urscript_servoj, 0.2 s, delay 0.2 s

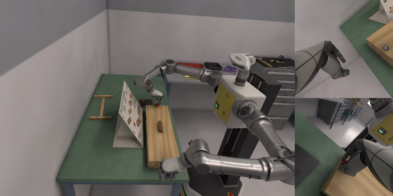R joints 83 51 -83 77 -62 110 39, 548 -208 82, 0 -3 -100, -100 -10 0, 5, tips 16 36 133, 18 66 135, 7 49 67, -11 47 60. L joints 39 93 -39 94 -90 51 -170, 598 478 103, 0 0 -100, -100 8 0, 14, tips 15 -29 134, 16 -72 135, 7 -47 80, -11 -43 71. Torso joints 614. Base. Camera 799 1022 866, -12 -85 -51, -99 10 7
servoj([1.4516, 0.8835, -1.4561, 1.3507, -1.0841, 1.9204, 0.6885]) # right
rq_move(243) # right
set_thumb([0.016, 0.036, 0.133]) # right
set_index([0.018, 0.066, 0.135]) # right
set_middle([0.007, 0.049, 0.067]) # right
set_ring([-0.011, 0.047, 0.060]) # right
servoj([0.6742, 1.6253, -0.6741, 1.6469, -1.5764, 0.8872, -2.9593]) # left
rq_move(221) # left
set_thumb([0.015, -0.029, 0.134]) # left
set_index([0.016, -0.072, 0.135]) # left
set_middle([0.007, -0.047, 0.080]) # left
set_ring([-0.011, -0.043, 0.071]) # left
set_torso([0.614])
set_base([0.000, 0.000, 0.0000])

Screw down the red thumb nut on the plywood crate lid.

servoj([1.3618, 1.0214, -1.3970, 1.4162, -0.9157, 1.6366, 1.1911]) # right
rq_move(254) # right
set_thumb([0.016, 0.043, 0.131]) # right
set_index([0.019, 0.055, 0.131]) # right
servoj([0.6746, 1.6238, -0.6744, 1.6450, -1.5763, 0.8880, -2.9606]) # left
set_ring([-0.011, -0.043, 0.072]) # left
set_base([0.000, 0.000, 0.0002])
